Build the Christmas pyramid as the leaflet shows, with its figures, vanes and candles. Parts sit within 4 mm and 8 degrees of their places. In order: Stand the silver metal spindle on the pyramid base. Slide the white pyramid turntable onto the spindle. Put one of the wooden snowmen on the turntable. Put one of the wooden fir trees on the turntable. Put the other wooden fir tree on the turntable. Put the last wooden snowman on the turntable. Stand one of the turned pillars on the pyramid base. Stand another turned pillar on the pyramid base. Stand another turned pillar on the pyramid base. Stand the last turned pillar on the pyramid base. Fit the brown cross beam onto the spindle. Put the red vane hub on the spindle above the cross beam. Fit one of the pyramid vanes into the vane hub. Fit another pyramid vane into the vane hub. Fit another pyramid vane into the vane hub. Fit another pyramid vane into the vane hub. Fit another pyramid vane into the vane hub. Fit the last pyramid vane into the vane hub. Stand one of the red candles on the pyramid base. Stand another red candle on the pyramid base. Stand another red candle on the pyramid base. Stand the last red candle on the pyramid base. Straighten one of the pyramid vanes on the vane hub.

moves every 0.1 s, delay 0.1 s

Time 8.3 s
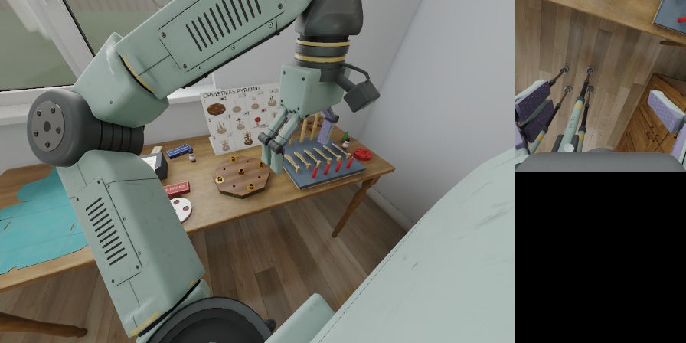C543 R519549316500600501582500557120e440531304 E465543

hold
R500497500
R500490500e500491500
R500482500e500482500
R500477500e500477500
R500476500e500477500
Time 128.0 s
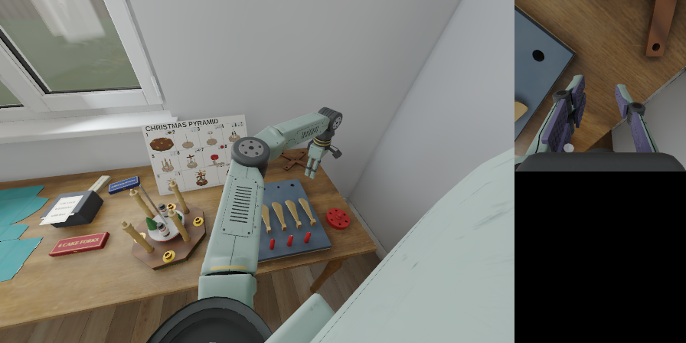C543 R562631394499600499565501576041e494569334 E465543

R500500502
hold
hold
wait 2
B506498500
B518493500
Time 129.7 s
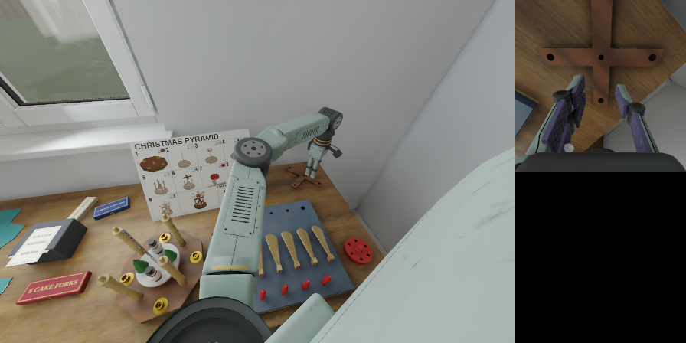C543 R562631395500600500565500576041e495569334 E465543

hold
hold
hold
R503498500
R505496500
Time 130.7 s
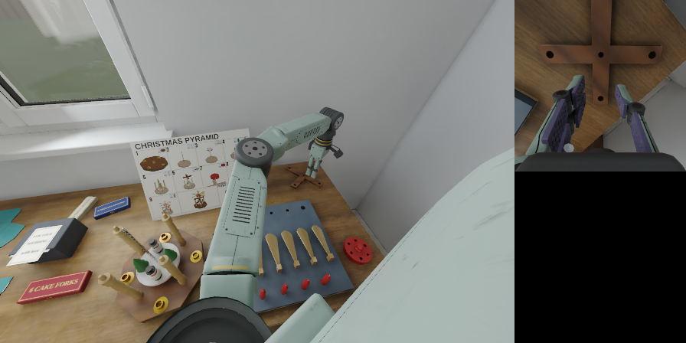C543 R563631395500600500565500576041e496569334 E465543

hold
hold
hold
R501500499
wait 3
R500507501
R500514501
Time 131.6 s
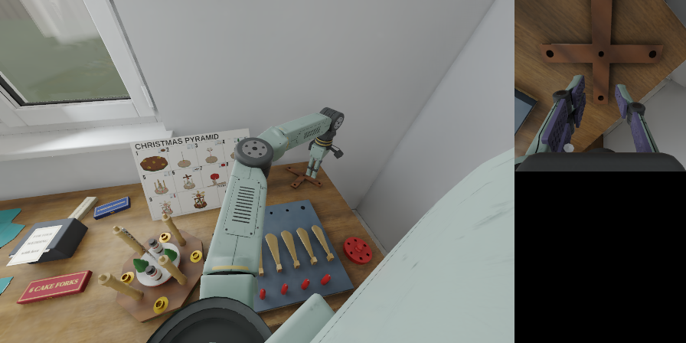C543 R563631395500600500565500576041e496569334 E465543

R500520501
R500521501
R500520501
R500516500
R500511500
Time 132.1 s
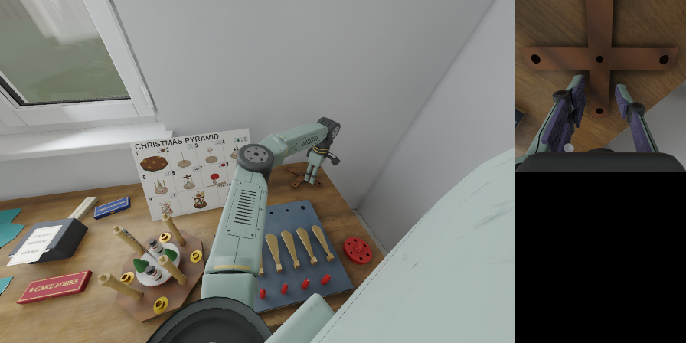C543 R563641395500600500565500576041e496574334 E465543

R500507500
hold
R500501500
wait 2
R500500500500501500477
hold
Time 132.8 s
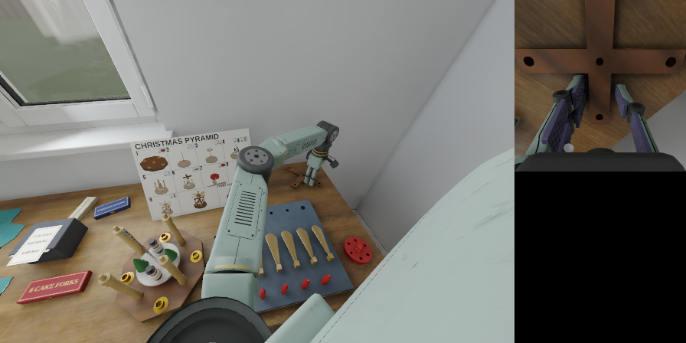C543 R563644395500600500565500576041e496576335 E465543

hold
hold
hold
hold
hold
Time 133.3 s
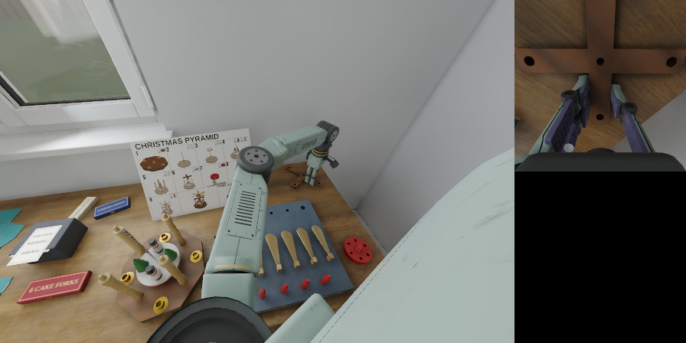C543 R563644395500600500566500576027e496576335 E465543

hold
R500496500
R500489500
R496479496500499500500
R490470488
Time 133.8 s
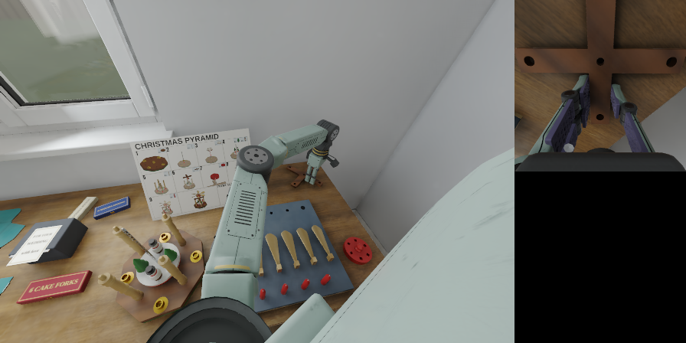C543 R563642395500600500566500576027e496575334 E465543

R482465480
R476464475499499500500
R473465472499498500500
R470466469499498500500
R468467468499498500500
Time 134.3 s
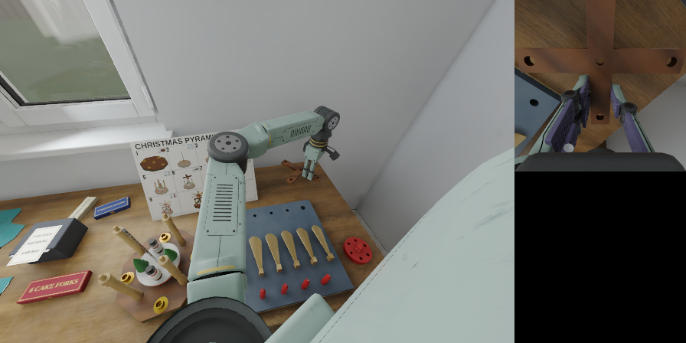C543 R553624384500600501564499577027e479563333 E465543

R468470469499498500500
R467471469499497501500
R466472469
R464473469498498500500
R463474469498497500500
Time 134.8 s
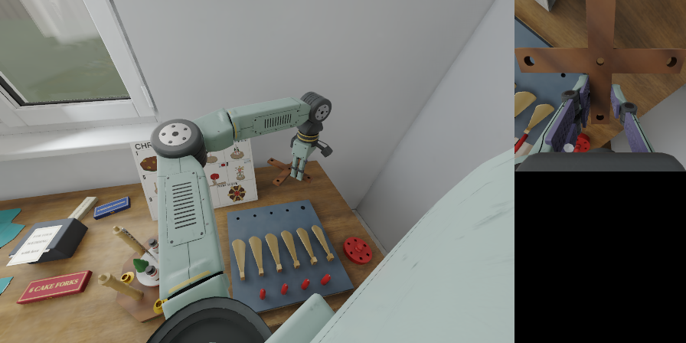C543 R536608368500600501561499580027e456552324 E465543

R463476469499497500500
R463477469499497500500
R461477469499497501500
R460478470499497501500
R461480470499497500500
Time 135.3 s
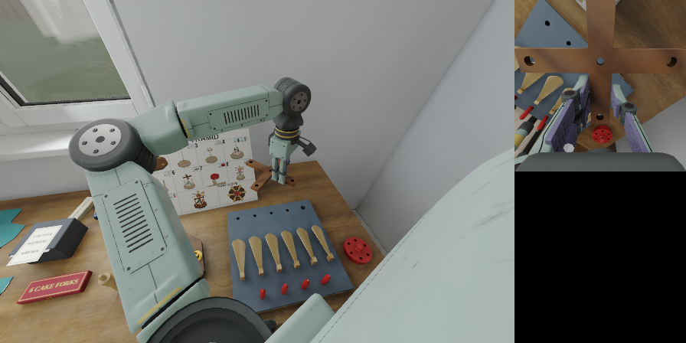C543 R516595351500600501556499583027e436545309 E465543

R460481469499497500500
R459481469499497500500
R458482469499497500500
R457484470
R457486470499498501500
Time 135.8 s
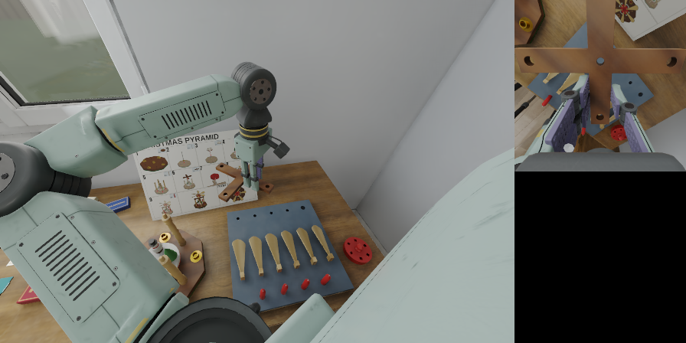C543 R495585334501600501551499586027e418544289 E465543

R458486470499497501500
R457487470499497500500e479507452
R457489470499498500500e484499443
R456490470499498500500e490492435
R456490470e494496436
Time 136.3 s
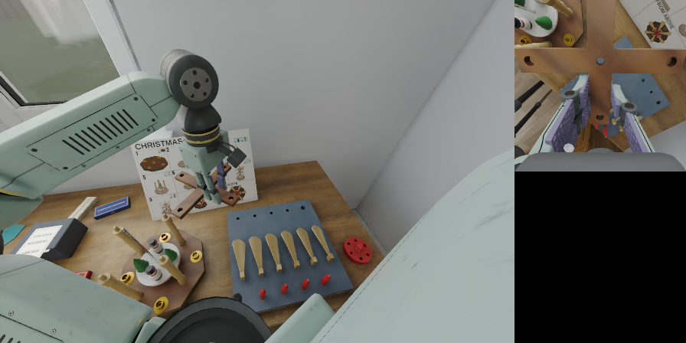C543 R472578318500600500548499588027e406547262 E465543

R456492470500498500500e498500438
R455494469e505496433
R455496469e511494434
R460498471e514496443
R465501475e513500454
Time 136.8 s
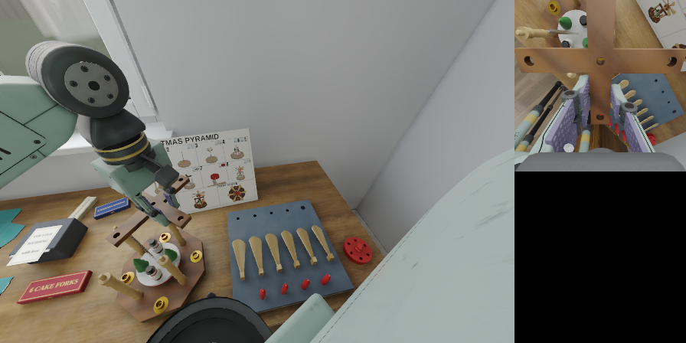C543 R448575301501600500545499589027e407545227 E465543

R474503482e512499467
R483505489e510498478
R492505495500499501500e506498488
R497503498e503498495
hold
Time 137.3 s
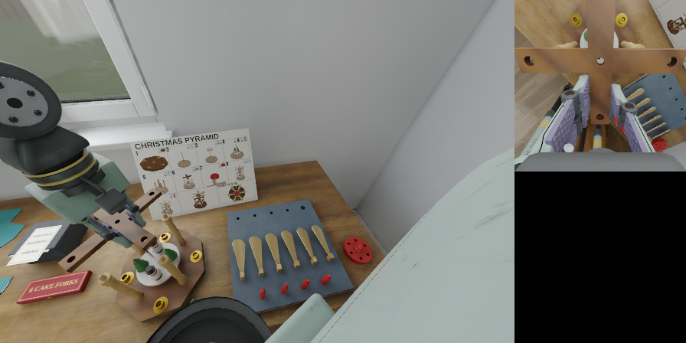C543 R436576292500600500545500589027e413545210 E465543

hold
R500507500
R500514500499499500500
R501521500
R501523500
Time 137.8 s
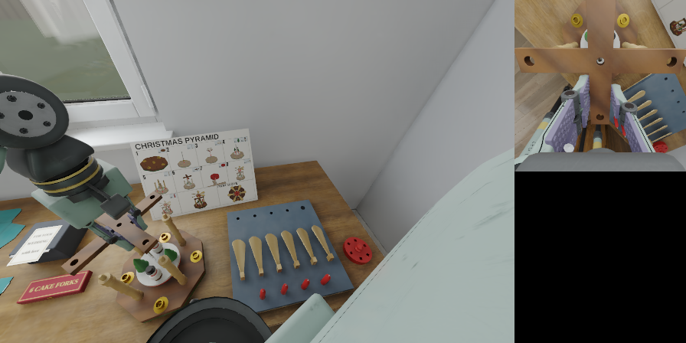C543 R436580292500600499544501590027e412546210 E465543

R500525499
R500523500
R500518500
R500510500e500503498
R500504500e501500498
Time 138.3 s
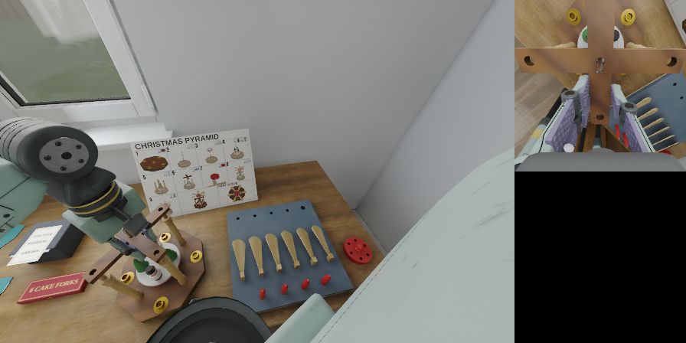C543 R436592292500600499544501590027e410552209 E465543

R500501500e501499499
R500500500
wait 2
R500500500
hold
R500502500
R500505500
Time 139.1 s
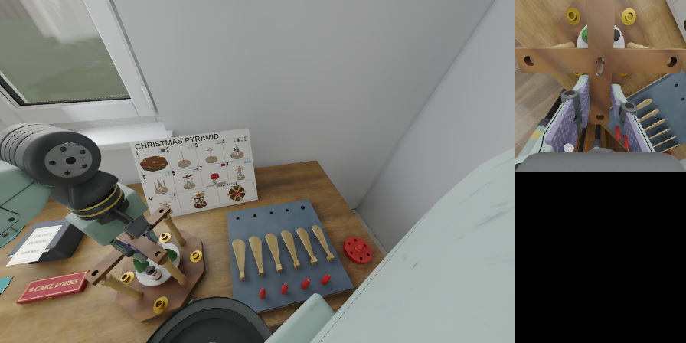C543 R436593292500600499544501590027e411552208 E465543

R500506500
R500506500
R500505500
R501505500
R500505500
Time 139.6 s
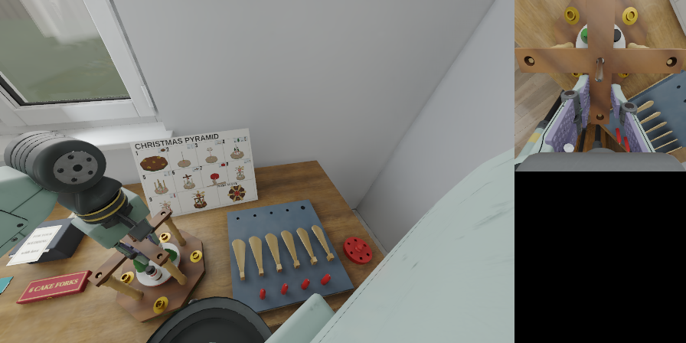C543 R436596292500600499544501590027e410553208 E465543

R500505500
R500503500
hold
hold
R500500500500500500511
hold
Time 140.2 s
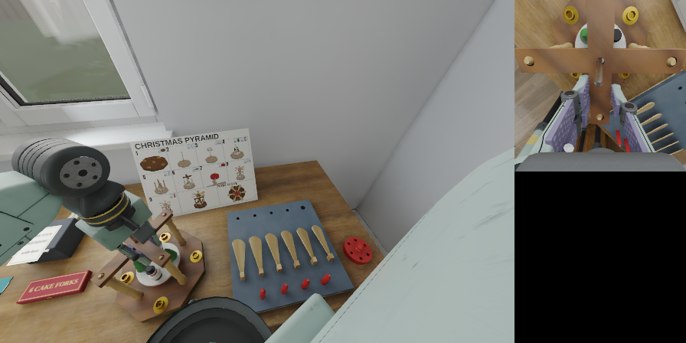C543 R436598292500600499544501590027e410554208 E465543

hold
hold
R500499500
R500493500
R501486500
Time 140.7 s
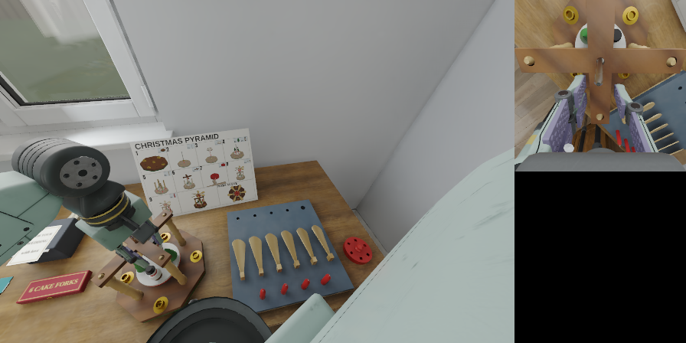C543 R436598292500600499544501590038e410554208 E465543

R505482502
R513481505
R528484510e501477518
R542489514e501472527
R550495515e499474535
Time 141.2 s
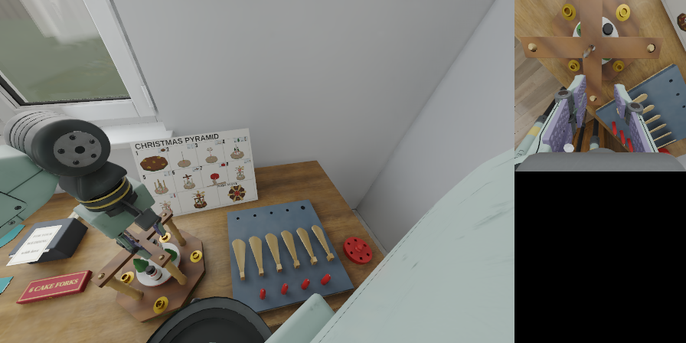C543 R442589295500600499544501590038e411547212 E465543

R553499515500500500540e493486546
R553502514500499499540e491495554
R555505512500499499540e490503564
R555506511501499499540e493508572
R555508510501499499540e502504573
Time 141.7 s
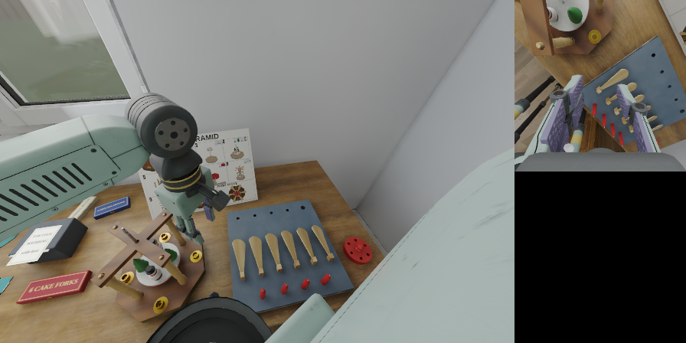C543 R470589302499600499543501590050e408539239 E465543

R554510508500499499540e510503573
R555511507e517508578
R554512507e524511578
R554513507500499499500e532510574
R555514506e538507567
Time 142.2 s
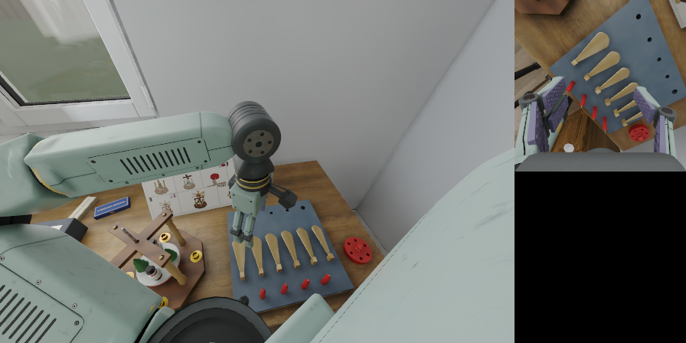C543 R499594307499600499542501591094e414542279 E465543

R553515505501499499500e543510561
R554516504501499500500e548507556
R553517504e549512551
R553519503500499499500e551511543
R552520503500498499500
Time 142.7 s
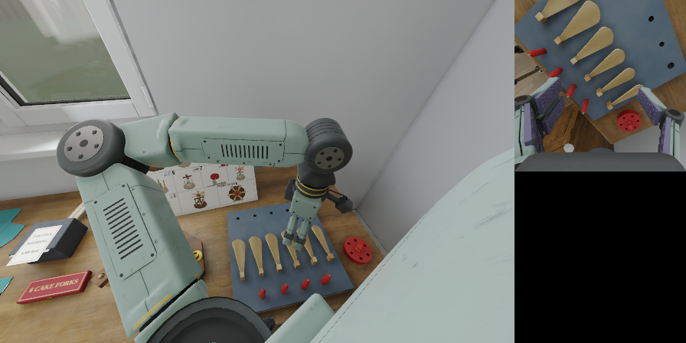C543 R528602309499600500540501592098e438546312 E465543

R551520503e552510530
R551521503e553520529
R551524503501499499500e553518523
R549525502
R550526501
